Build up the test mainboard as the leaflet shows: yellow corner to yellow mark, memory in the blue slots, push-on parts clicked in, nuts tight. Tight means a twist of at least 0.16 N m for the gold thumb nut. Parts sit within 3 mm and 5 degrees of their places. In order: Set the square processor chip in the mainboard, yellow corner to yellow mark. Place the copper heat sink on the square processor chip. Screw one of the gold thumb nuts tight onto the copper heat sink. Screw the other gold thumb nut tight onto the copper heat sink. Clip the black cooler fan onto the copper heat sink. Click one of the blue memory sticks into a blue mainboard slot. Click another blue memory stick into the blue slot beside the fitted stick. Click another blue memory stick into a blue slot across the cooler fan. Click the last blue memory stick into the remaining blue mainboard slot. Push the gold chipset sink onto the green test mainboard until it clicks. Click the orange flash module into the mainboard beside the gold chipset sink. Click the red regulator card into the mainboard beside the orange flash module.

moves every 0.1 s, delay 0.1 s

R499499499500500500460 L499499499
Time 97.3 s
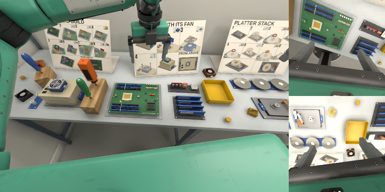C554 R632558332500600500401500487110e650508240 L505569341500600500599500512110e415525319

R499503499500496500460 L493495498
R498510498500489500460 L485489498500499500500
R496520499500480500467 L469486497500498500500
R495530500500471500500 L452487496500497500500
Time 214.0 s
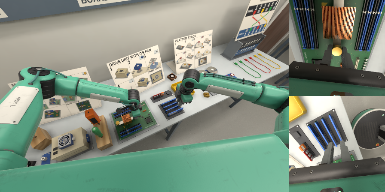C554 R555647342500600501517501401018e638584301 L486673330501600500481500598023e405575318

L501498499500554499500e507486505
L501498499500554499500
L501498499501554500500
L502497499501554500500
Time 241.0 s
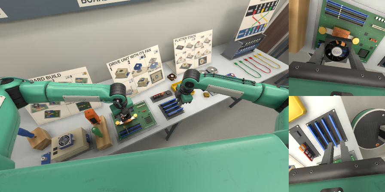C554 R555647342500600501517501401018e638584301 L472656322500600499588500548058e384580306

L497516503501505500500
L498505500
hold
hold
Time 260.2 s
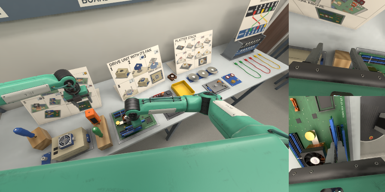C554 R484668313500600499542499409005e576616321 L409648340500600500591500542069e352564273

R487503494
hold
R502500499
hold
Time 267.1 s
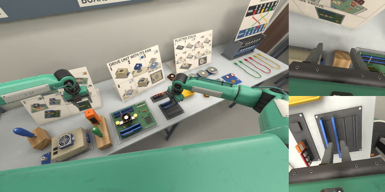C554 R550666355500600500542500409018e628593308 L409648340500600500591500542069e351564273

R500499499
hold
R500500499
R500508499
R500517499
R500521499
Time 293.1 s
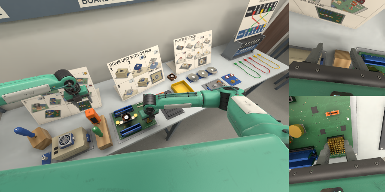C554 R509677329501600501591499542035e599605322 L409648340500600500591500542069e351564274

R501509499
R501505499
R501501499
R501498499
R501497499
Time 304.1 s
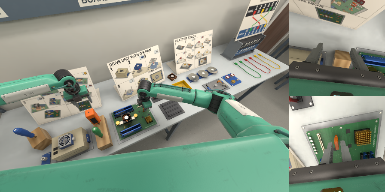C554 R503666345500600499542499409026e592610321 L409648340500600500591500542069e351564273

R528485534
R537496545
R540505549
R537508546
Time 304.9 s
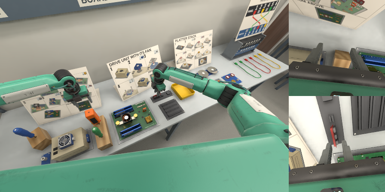C554 R526664374500600499542499409026e601602322 L409648339500600500591500542069e351564272

hold
hold
R501499499
hold
R501505499
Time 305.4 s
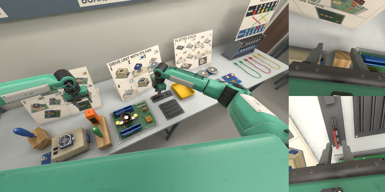C554 R527665375500600499542499409026e601602322 L409648339500600500591500542069e351564272

R500516499
R500523499
R501524499
R501518499500500500500
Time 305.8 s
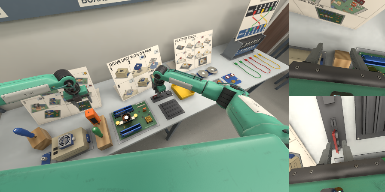C554 R527671375500600499542499409026e600604321 L409648339500600500591500542069e351564273

R500509498
R500501499
hold
R501498500500500500474
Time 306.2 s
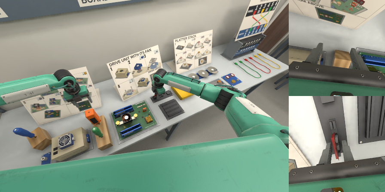C554 R527676375500600499542499409026e599606320 L409648339500600500591500542069e351564272

hold
hold
hold
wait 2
R500490499
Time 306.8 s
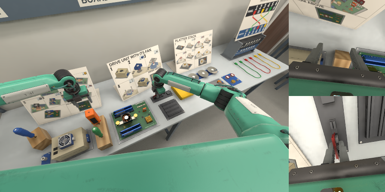C554 R527676375500600499542499409012e599606320 L409648339500600500591500542069e351564272

R499479498e503490505
R492471493
R482470485
R468480476
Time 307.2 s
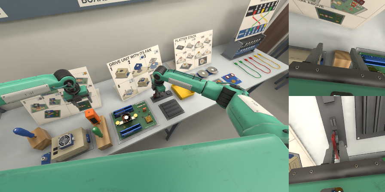C554 R525668374500600499542499409012e600603322 L409648339500600500591500542069e351564272

R456493469
R452505466
R455512468501500500500
R465512474
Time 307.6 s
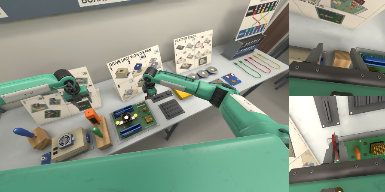C554 R508665363501600499542499409012e591606324 L409648339500600500591500542069e351564273

R477507482
R490504491
R498501497
hold
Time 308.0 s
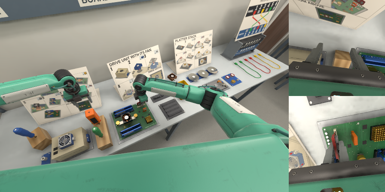C554 R497669355501600500542499409012e583610323 L409648340500600500591500542069e351564273

hold
R501505499
R501510499
R501512498
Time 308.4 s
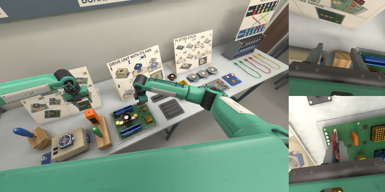C554 R497671355501600500542499409012e583611323 L409648339500600500591500542069e351564273

R501511499
R501510499
R501510499
R501510499
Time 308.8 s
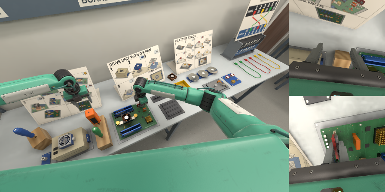C554 R497674355500600500542500409012e582612322 L409648340500600500591500542069e351564273

hold
hold
hold
R501504499
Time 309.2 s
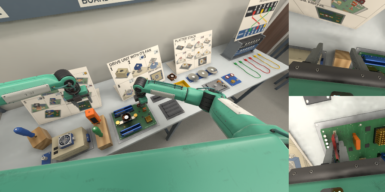C554 R496674356500600500542499409012e582612323 L409648340500600500591500542069e351564274

R501499499
R501497499
hold
hold
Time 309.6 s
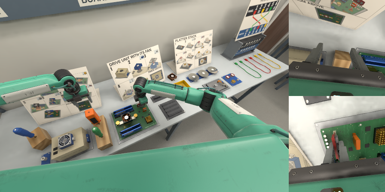C554 R497674355500600500542499409012e583612322 L409648340500600500591500542069e351564272

hold
R501498499
R501499499500500500510
hold
hold
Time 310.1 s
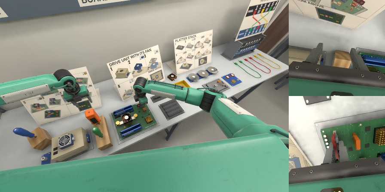C554 R497674355500600500542499409012e583612322 L409648339500600500591500542069e351564272

hold
hold
hold
R501489499
R502477499
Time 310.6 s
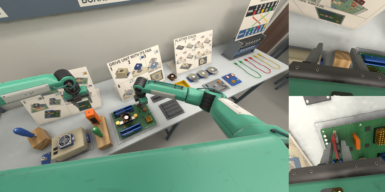C554 R497673355501600499542499409022e583612322 L409648339500600500591500542069e351564272

R504463498e506484509
R508454495500500500538
R517450492
R526452488
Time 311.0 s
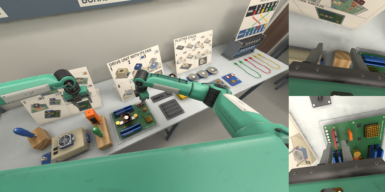C554 R499657354500600500542500409035e586606325 L409648339500600500591500542069e351564272

R533457485
R535464483
R529474486
R520483490500500500500
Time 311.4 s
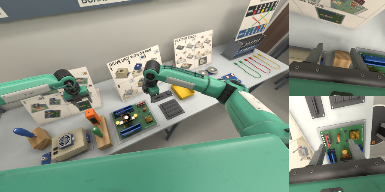C554 R513638347500600500542500409060e601598324 L409648340500600500591500542069e351564273

R510492495
R503497498
hold
hold
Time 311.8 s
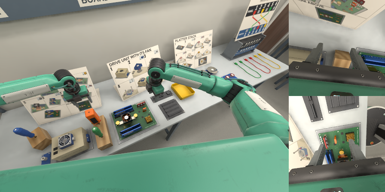C554 R515636346500600500542500409060e603597323 L409648340500600500591500542069e351564273

hold
hold
hold
hold
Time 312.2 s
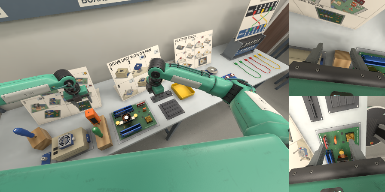C554 R515636346500600500542500409060e603597323 L409648340500600500591500542069e351564273

hold
hold
hold
hold
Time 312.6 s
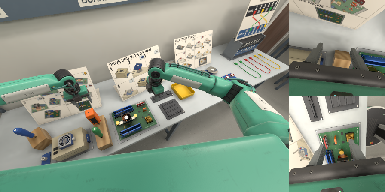C554 R515636346500600500542500409060e603597323 L409648340500600500591500542069e351564273

done
